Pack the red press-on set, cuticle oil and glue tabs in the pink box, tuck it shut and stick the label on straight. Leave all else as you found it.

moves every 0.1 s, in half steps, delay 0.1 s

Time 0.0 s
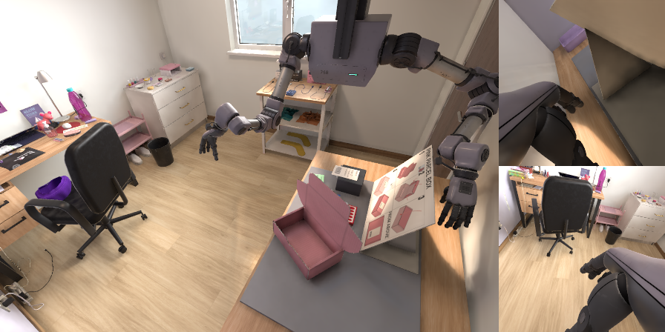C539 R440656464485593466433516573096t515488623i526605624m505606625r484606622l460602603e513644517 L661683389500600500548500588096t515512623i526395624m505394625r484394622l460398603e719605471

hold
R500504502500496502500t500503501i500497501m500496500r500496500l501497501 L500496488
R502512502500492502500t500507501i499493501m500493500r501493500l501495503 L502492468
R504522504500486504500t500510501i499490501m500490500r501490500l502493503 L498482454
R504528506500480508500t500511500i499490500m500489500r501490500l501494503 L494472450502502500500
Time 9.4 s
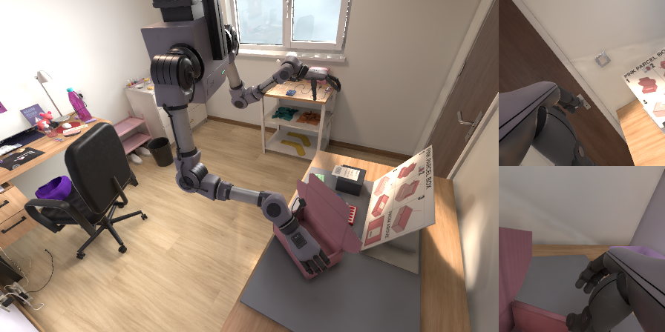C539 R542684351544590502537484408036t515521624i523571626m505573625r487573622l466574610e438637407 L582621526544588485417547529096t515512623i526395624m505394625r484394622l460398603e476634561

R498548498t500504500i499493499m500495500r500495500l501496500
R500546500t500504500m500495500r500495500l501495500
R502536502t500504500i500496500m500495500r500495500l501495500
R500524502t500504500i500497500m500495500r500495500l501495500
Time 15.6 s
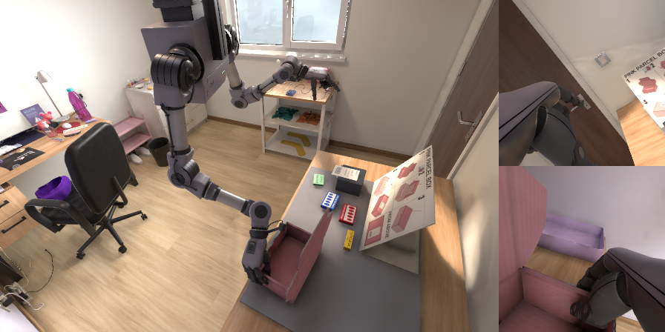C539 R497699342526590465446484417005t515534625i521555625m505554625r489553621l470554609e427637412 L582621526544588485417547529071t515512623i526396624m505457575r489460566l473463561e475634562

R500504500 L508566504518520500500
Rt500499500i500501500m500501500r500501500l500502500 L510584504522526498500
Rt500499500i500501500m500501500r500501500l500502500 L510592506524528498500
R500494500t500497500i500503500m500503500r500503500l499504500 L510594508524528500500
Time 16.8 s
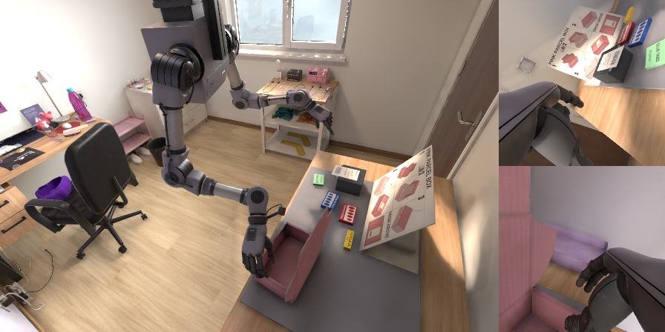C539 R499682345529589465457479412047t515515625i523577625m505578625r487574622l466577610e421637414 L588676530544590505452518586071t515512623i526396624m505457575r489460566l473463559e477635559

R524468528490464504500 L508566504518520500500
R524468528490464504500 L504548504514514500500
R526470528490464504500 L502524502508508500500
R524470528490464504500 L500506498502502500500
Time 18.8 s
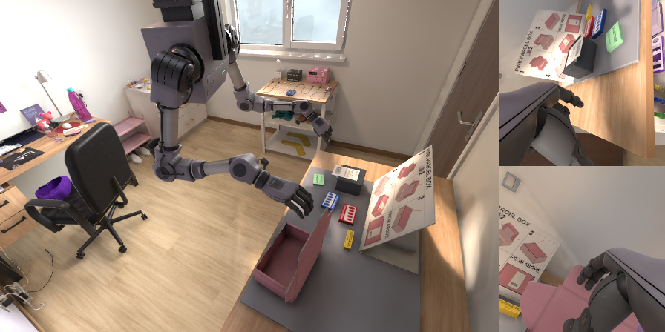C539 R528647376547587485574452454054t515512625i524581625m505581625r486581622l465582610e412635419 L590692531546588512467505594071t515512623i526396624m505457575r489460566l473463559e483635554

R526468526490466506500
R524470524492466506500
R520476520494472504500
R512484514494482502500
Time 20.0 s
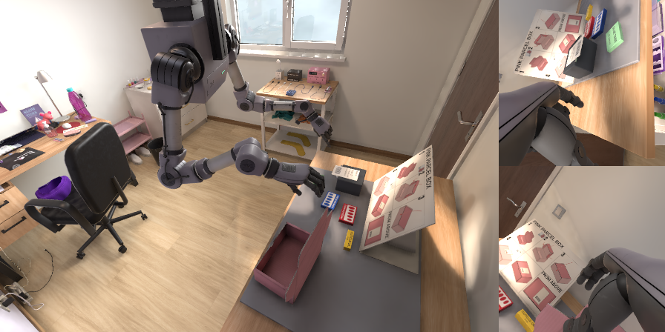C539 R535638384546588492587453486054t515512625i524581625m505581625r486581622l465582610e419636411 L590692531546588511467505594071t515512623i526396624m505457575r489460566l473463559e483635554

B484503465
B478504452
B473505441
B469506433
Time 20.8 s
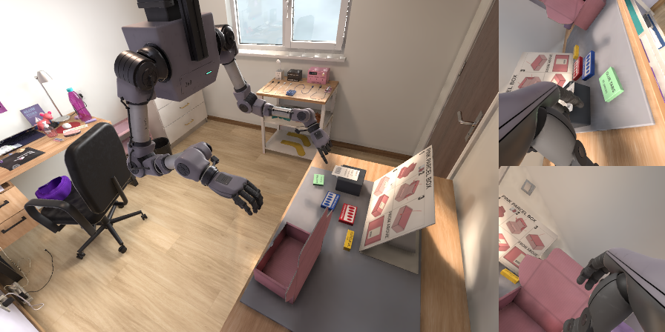C539 R483638371542588479579453460054t515512625i524581625m505581625r486581622l465582610e380635431 L580692494547588497497505600071t515512623i526396624m505457575r489460566l473463559e485635548

B474505443
B479504455
B485503467
B492501481
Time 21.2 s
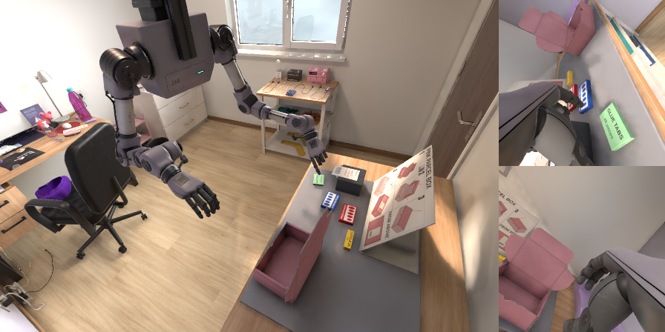C539 R453638371538588472571453447054t515512625i524581625m505581625r486581622l465582610e362635448 L569692476546588489514505599071t515512623i526396624m505457575r489460566l473463559e485635545

hold
hold
hold
hold
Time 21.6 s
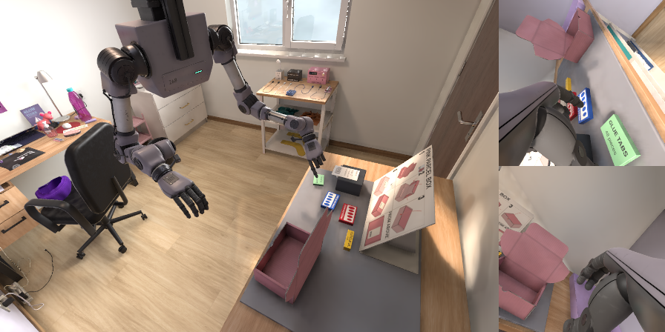C539 R447638371536588470569453445054t515512625i524581625m505581625r486581622l465582610e359636452 L567692472545588488518505598071t515512623i526396624m505457575r489460566l473463559e485635544

hold
L502518498t500499500i499505501
L506536496t500496501i499509501
L508544494t500496501
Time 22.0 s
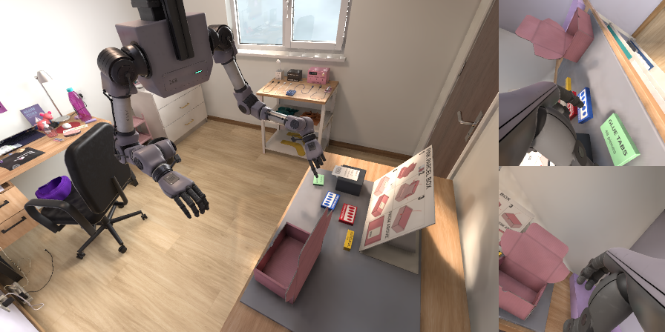C539 R447638371536588471569453445054t515512625i524581625m505581625r486581622l465582610e359636452 L567693472545588488518505598070t515512623i526397625m505457575r489460566l473463559e486635544

L508546496t500494501i500506500
L508544498t500493501i500506500
L506540498t500494500i500506500
L506534498t500495500i500506500
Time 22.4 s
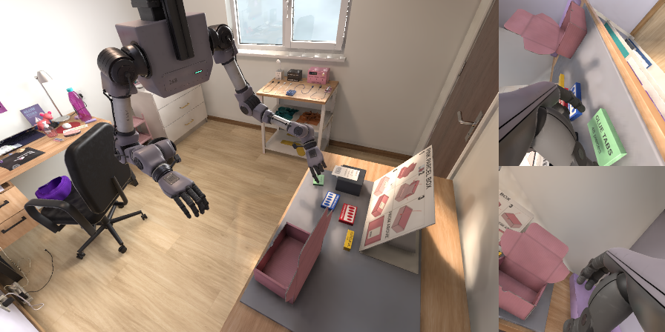C539 R447638371536588470569453445054t515512625i524581625m505581625r486581622l465582610e359636452 L569703471545588487517505598058t515505624i525407625m505457575r489460566l473463559e488635539

L504530498t500496500i500506500
L502518500t500495500i500506500
L500506500t500495500i500500501
Lt500494500i499506500m500500499
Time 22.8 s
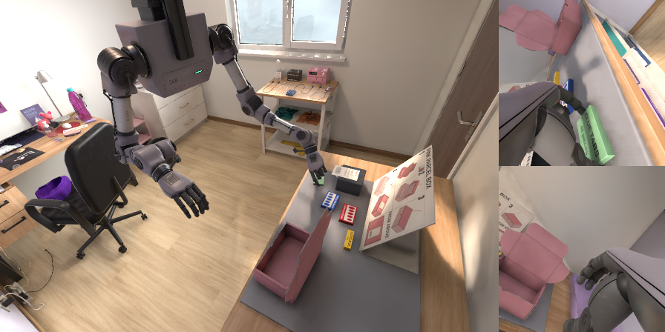C539 R447638371536588470569453445054t515512625i524581625m505581625r486581622l465582610e359636452 L570709471545588487518505598050t515500624i524413625m505457575r489460566l473463559e490634536

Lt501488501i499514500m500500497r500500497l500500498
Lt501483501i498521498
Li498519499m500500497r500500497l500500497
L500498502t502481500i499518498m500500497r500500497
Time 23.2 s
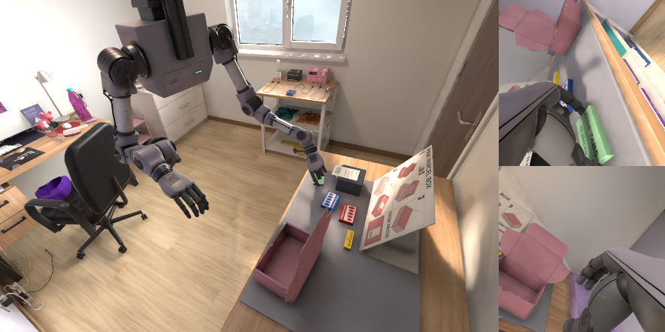C539 R447638371536588470569453445054t515512625i524581625m505581625r486581622l465582610e359636452 L570709471545588487517505598048t514498625i524415626m505457572r489460563l473463558e490634536

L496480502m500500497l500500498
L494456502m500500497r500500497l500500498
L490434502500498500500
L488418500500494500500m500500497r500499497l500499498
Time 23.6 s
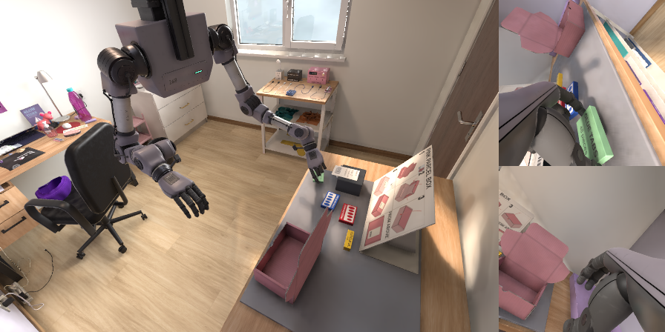C539 R447638371536588471569453445054t515512625i524581625m505581625r486581622l465582610e359636452 L569703471545588488517505598047t514498625i524415626m505457568r489460560l473463555e489634538

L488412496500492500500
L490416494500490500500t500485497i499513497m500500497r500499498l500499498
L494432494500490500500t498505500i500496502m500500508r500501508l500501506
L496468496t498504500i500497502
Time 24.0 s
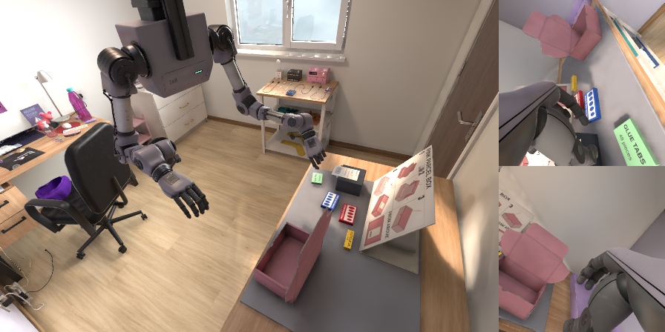C539 R447638371536588471569453445054t515512625i524581625m505581625r486581622l465582610e359636452 L567684471546588491511505599014t516476623i522437623m505457565r488459557l473462553e484636544

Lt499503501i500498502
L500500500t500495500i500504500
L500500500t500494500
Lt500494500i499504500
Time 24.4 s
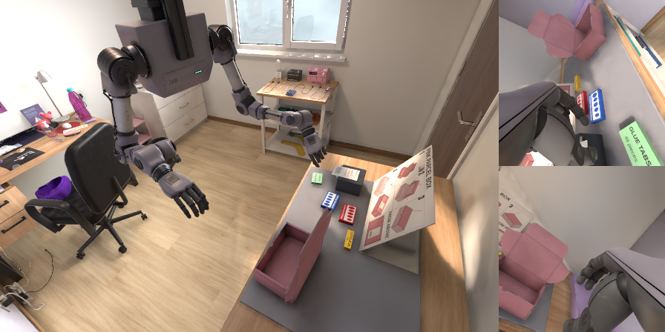C539 R447638371536588471569453445054t515512625i524581625m505581625r486581622l465582610e359636452 L566682470546588491510505599018t515478624i522434625m505457574r489460566l473463559e483636544

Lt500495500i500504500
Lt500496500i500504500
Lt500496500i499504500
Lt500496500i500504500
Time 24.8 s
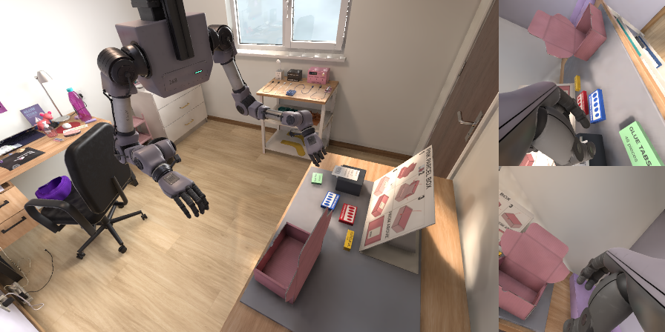C539 R447638371536588470569453445054t515512625i524581625m505581625r486581622l465582610e359636452 L566682470546588491510505599010t515473624i522439625m505457574r489460566l473463559e483636544

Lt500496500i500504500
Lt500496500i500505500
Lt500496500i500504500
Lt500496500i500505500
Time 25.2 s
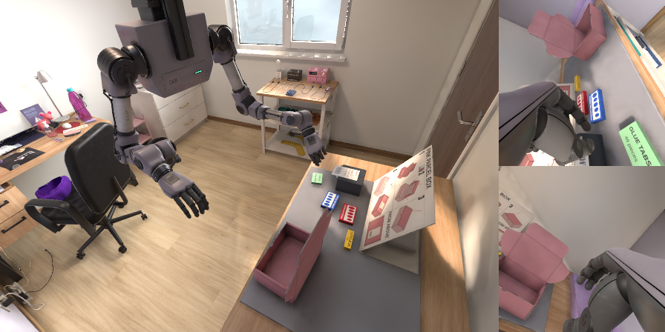C539 R447638371536588471569453445054t515512625i524581625m505581625r486581622l465582610e359636452 L566682470546588491510505599003t515468624i521444626m505457574r489460566l473463559e483636544

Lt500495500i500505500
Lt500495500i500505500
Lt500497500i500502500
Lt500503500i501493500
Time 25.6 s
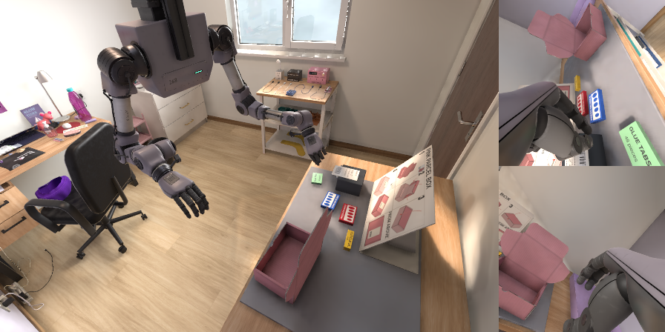C539 R447638371536588471569453445054t515512625i524581625m505581625r486581622l465582610e359636452 L566682470546588491510505599000t515462624i521449626m505457574r489460566l473463559e483636544

L500504502t500507500i501488500
L500506502500502500500t500510500i501486500
L500508504t500511500i501487500
L500506504500502500500t500512500i501488500
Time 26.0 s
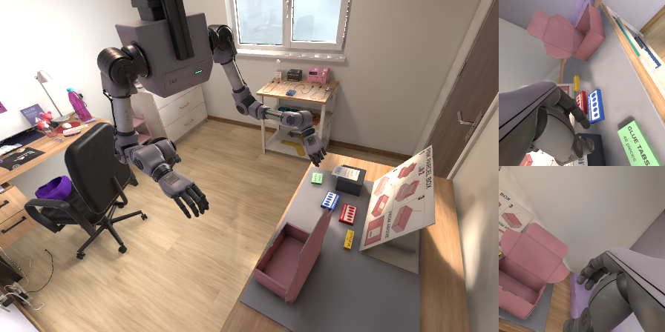C539 R447638371536588471569453445054t515512625i524581625m505581625r486581622l465582610e359636452 L566683471546588491511505599008t515470624i522437626m505457574r489460566l473463559e483636544

L500508504500502500500t500512500i501489500
L500508502500504500500t500512500i501489500
L500508502t500512500i501489500
L500508504500502500500t500512500i501489500
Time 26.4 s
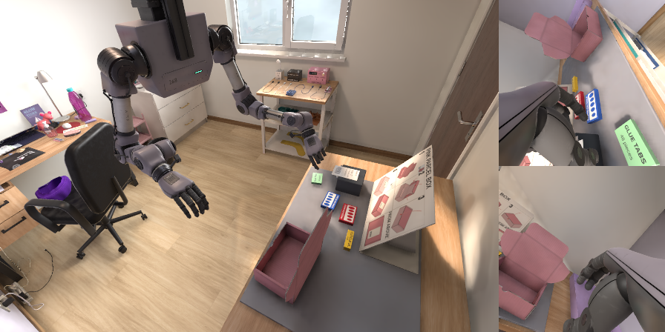C539 R447638371536588471569453445054t515512625i524581625m505581625r486581622l465582610e359636452 L566685471546588490513505599029t515484624i523423626m505457574r489460566l473463559e483636545

L500508504500502500500t500512500i501489500
L498510504500504500500t500511500i501489500
L500508504t500511500i501489500
L500508504500502500500t500511500i501489500
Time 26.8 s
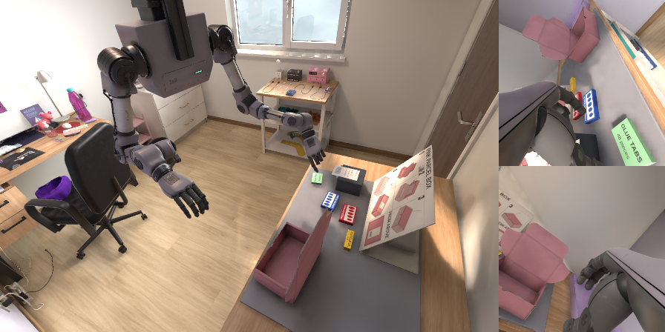C539 R447638371536588471569453445054t515512625i524581625m505581625r486581622l465582610e359636452 L566687472546588489515505599051t515499625i525409626m505457574r489460566l473463559e484635546

L500508504500502500500t500511499i501489499
L500508504500502500500
L500510504500504500500
L500510502
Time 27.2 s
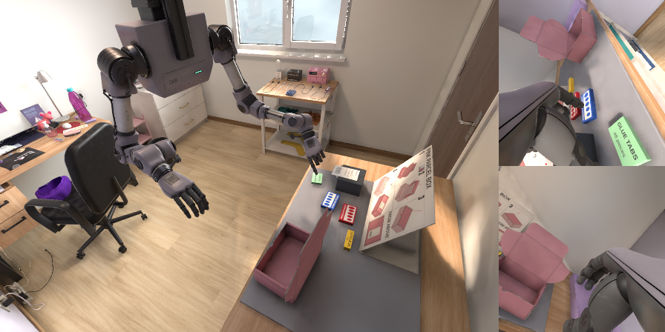C539 R447638371536588471569453445054t515512625i524581625m505581625r486581622l465582610e359636452 L566688473546588488516505599069t515510624i526396625m505457574r489460566l473463559e484635546

L500508502500502500500
L500508504500502500500
L500508504500504500500
L498508504
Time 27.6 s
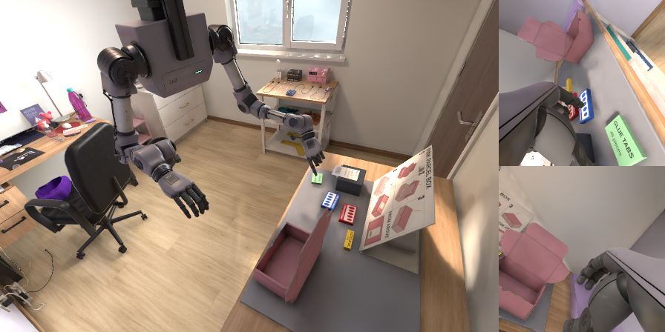C539 R447638371536588471569453445054t515512625i524581625m505581625r486581622l465582610e359636452 L566690474545588487518505598070t515511623i526396625m505457574r489460566l473463559e485635547

L500508502500502500500
L500508504
L500504502500502500500
L498504502
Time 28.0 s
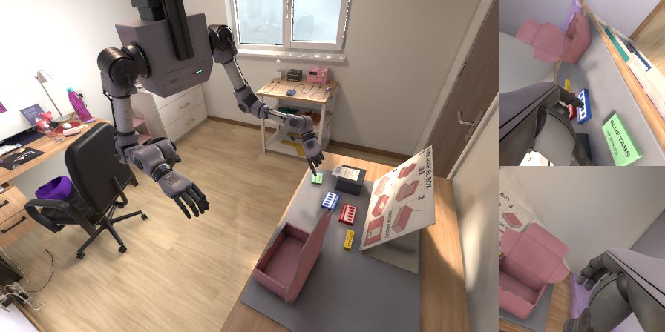C539 R447638371536588471569453445054t515512625i524581625m505581625r486581622l465582610e359636452 L566692474545588487520505598070t515511623i526396625m505457574r489460566l473463559e485635547

L500504502
hold
hold
L500504500t500497501
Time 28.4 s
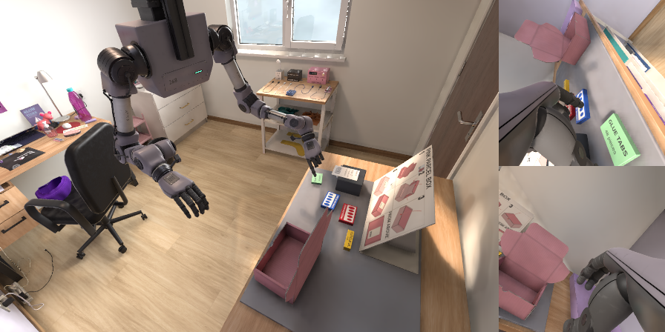C539 R447638371536588471569453445054t515512625i524581625m505581625r486581622l465582610e359636452 L566693475545588486520505598070t515511623i526396625m505457574r489460566l473463559e485635547

L502518500t500493501i499504501
L504532498t500492501
L506542496i499505500
L506544496t500496500i499504500
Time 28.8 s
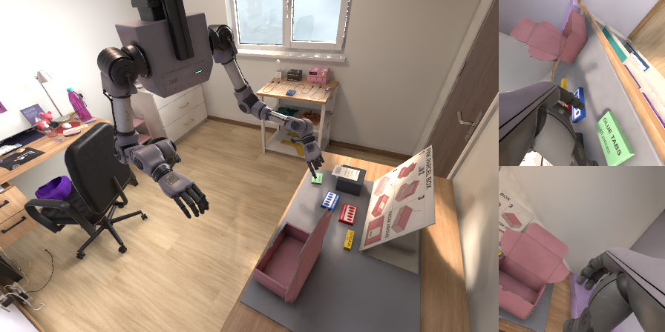C539 R447638371536588470569453445054t515512625i524581625m505581625r486581622l465582610e359636452 L567697474545588486520505598061t515504625i525400626m505457574r489460566l473463559e486635546

L508542498t500496500i500504500
L506538498t500496500i499505500
L506534498t500496500
L504528500t500495500i500504500
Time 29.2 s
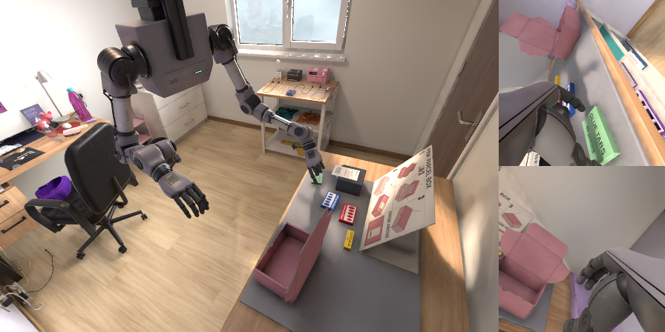C539 R447638371536588470569453445054t515512625i524581625m505581625r486581622l465582610e359636452 L568707474545588486521505598053t515499625i525406626m505457574r489460566l473463560e488634541

L504514500i500504500
Lt500496500i500505500
Lt500501500i500501500
Lt500493500i499506500m500500499l500500499
Lt501486500i499512500m500500497r500500497l500500498
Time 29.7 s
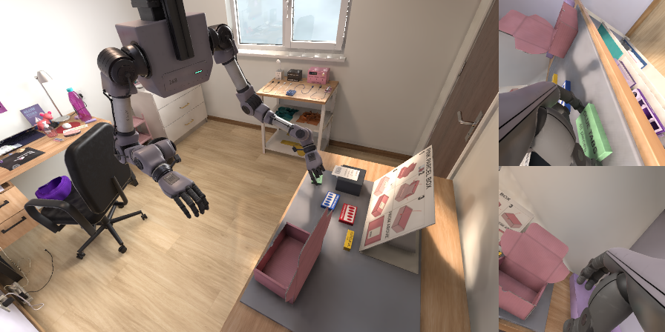C539 R447638371536588471569453445054t515512625i524581625m505581625r486581622l465582610e359636452 L569709474545588486520505598047t515496624i524410626m505457574r489460566l473463559e490634539

Lt501481499i499517500l500500497
L498498500m500500497r500500497
L496480500t502481499i499519499m500500497r500500497l500500498
L492458504m500500497l500500498
L486440514500494500500m500500497r500500497l500500498
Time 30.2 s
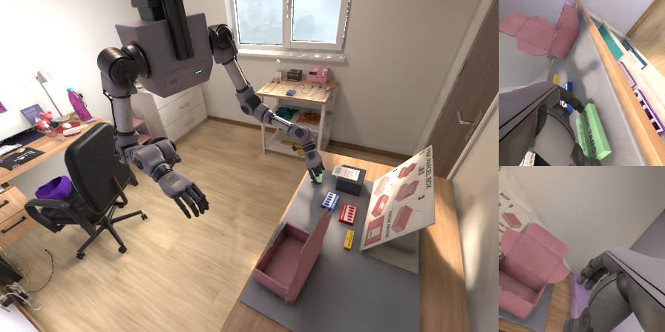C539 R447638371536588471569453445054t515512625i524581625m505581625r486581622l465582610e359636452 L568706474545588486520505598045t514494624i524411626m505457570r489460561l473463556e489634540

L480432524500486500500m500500497r500499497l500500498
L472434534500476500500
L470436540500468500500m500500497r500499498l500499498
L470440542498466500500
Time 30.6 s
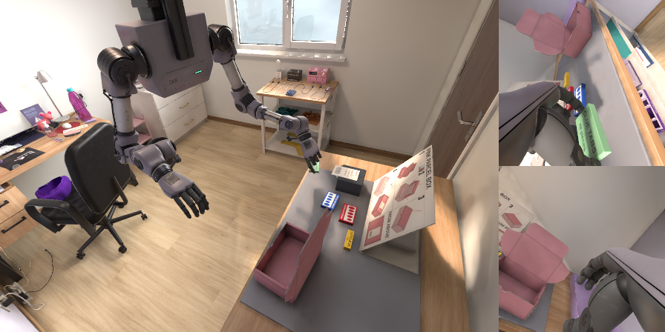C539 R447638371536588471569453445054t515512625i524581625m505581625r486581622l465582610e359636452 L563692480546588493507504600045t514494624i524411626m505457566r488459558l473463554e481636550

L472444540498468500500m500499497r500499498l500499498
L478458532500476500500
L486470522500484500500
L494486510500492500500t503482499m500499499r500499499l500499499
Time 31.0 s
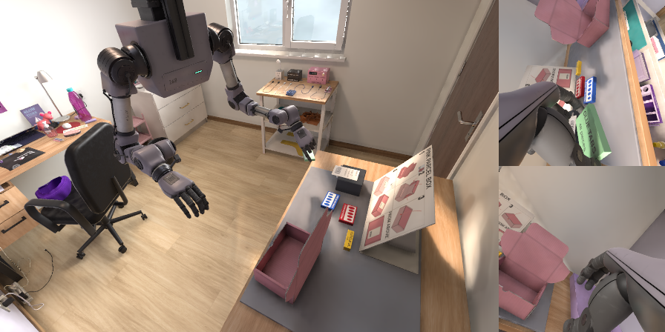C539 R447638371536588471569453445054t515512625i524581625m505581625r486581622l465582610e359636452 L558681488547588502487505599045t514494624i524411626m505456563r488458556l473462552e471635560

hold
L500500500
L500500500
hold
B500502495
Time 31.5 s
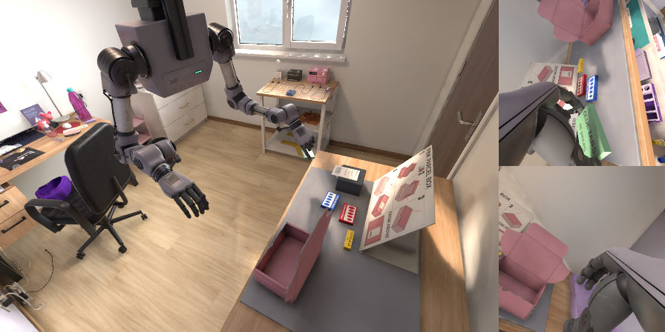C539 R447638371536588471569453445054t515512625i524581625m505581625r486581622l465582610e359636452 L558680489547588503485505599046t514494624i524411626m505455562r488457555l472461551e470635561

B500505487
B500508477
B500511468
B500514459
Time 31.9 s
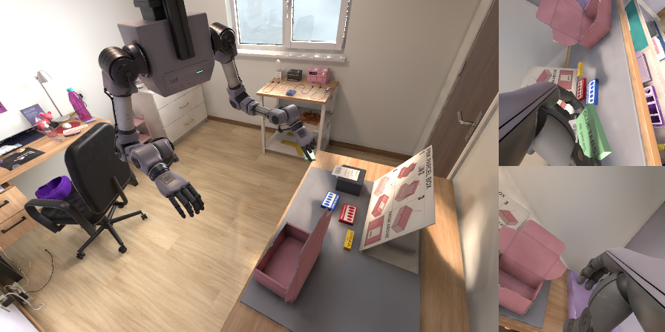C539 R442638371535588469566453441054t515512625i524581625m505581625r486581622l465582610e359636455 L558680484547588500490505599046t514494624i524411626m505455562r488457555l472461551e473635560

B500517452
B500519444
B500522438
B500524431
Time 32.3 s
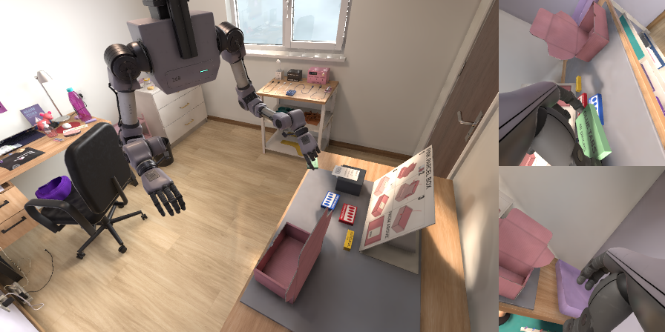C539 R427638374530588464556453432054t515512625i524581625m505581625r486581622l465582610e357636469 L559680467546588493505505600046t514494624i524411626m505455562r488457555l472461551e486635556

B500526426
B501526424
B501528420
B501529418
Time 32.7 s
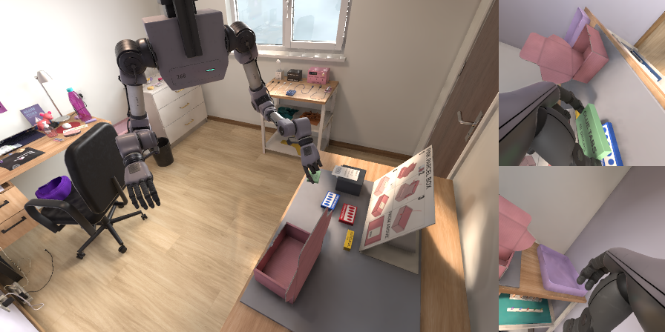C539 R406638382521588458540453421054t515512625i524581625m505581625r486581622l465582610e359635489 L556680444544588483527505596046t514494624i524411626m505455562r488457555l472461551e503635547

B501528419
B501528418
B501527422
B501526426
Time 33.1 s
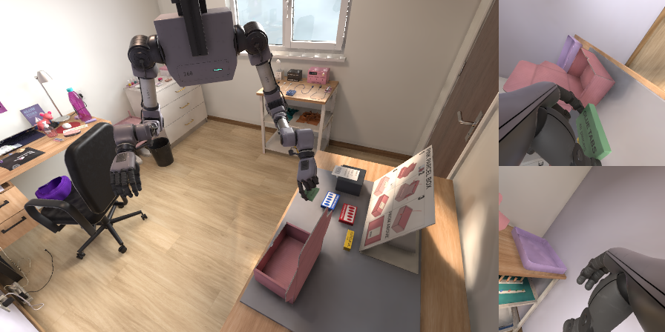C539 R386638396510588454519453414054t515512625i524581625m505581625r486581622l465582610e367635512 L546680419538588473550505587046t514494624i524411626m505455562r488457555l472461551e521635532

Lt504481499l500499500 B500525429
B500523434
B500520441
B500518447
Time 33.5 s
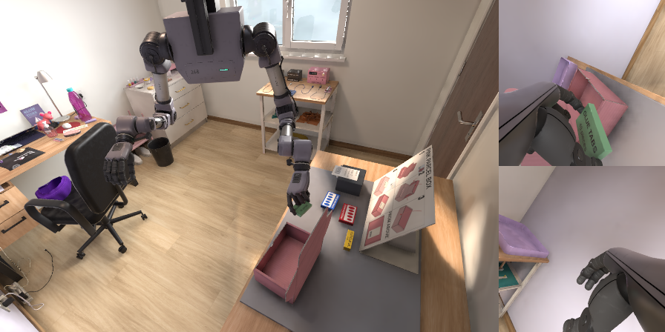C539 R373638412500588453501453412054t515512625i524581625m505581625r486581622l465582610e378635529 L534680401532588466567505574046t516494624i524411626m505455562r488457555l472460551e533635516

B500516454
B500513462
B500510472
B500507481
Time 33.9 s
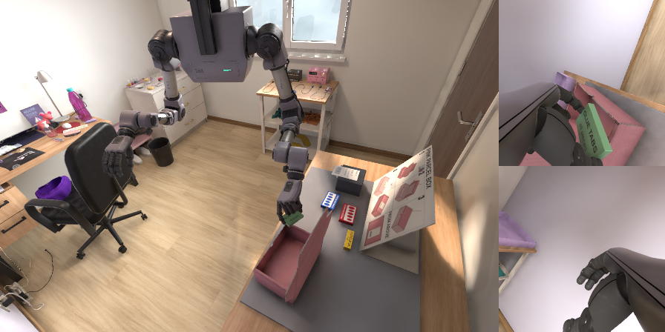C539 R366638422494588453489453412054t515512625i524581625m505581625r486581622l465582610e387636539 L524680390527588462576505565046t516494624i524411626m505455562r488457555l472460551e538635504

Lt501481499 B500503490
hold
hold
hold
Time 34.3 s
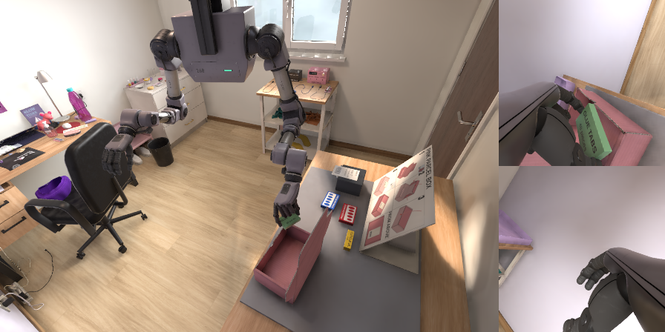C539 R364638425493588454487453413054t515512625i524581625m505581625r486581622l465582610e390636541 L521680388526588461578505563046t515494624i524411626m505455562r488457555l472460551e540635501

hold
hold
L498504480500492500500
L496508456500484500500
L491512430500476500500
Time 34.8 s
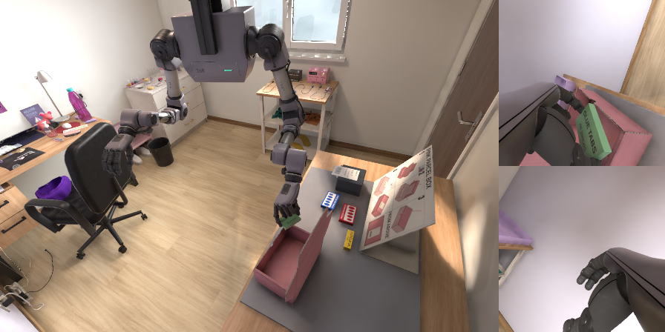C539 R364638425493588454487453413054t515512625i524581625m505581625r486581622l465582610e390636541 L522681387527588462576505565046t514494624i524411626m505455562r488457555l472460551e538636499

L491516418500470500500
L489516412500468498500
L489516416500468498500
L491512434498476498500
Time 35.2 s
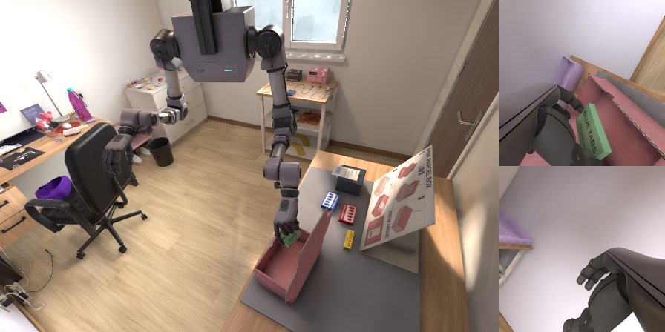C539 R364638425493588454487453413054t515512625i524581625m505581625r486581622l465582610e390636541 L520684371534589468561505579046t514494624i524411626m505455562r488457555l472460551e525638484

L496508454498482498500
L498504478
L498502492
hold
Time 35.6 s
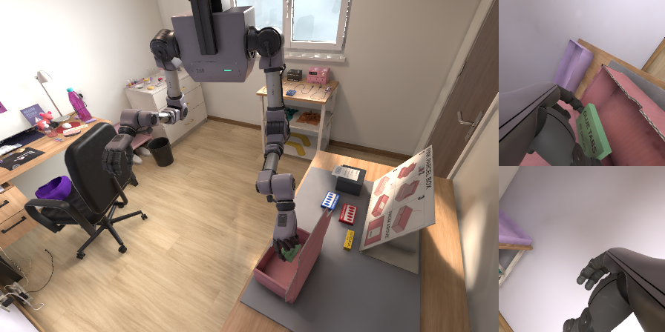C539 R364638425493588454487453413054t515512625i524581625m505581625r486581622l465582610e390636541 L519686360538588473550505586046t514494624i524411626m505455562r488457555l472460551e518636473

hold
L502522502
L502546502
L500564504500498500500
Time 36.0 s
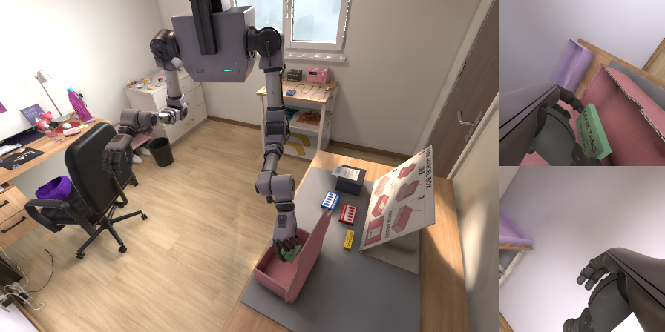C539 R364638425493588454487453413054t515512625i524581625m505581625r486581622l465582610e390636541 L519688360538588473550505586046t514494624i524411626m505455562r488457555l472460551e517636473

L498572502
L498566502
L500550502
L502540500
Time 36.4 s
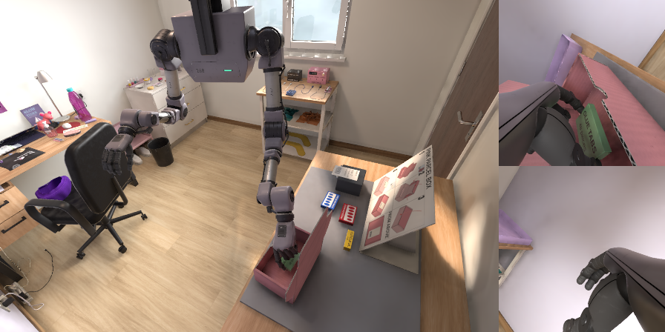C539 R364638425493588454487453413054t515512625i524581625m505581625r486581622l465582610e390636541 L519702361539588473549505587046t514494624i524411626m505455562r488457555l472460551e515635470

L500528500
L500516500
hold
hold
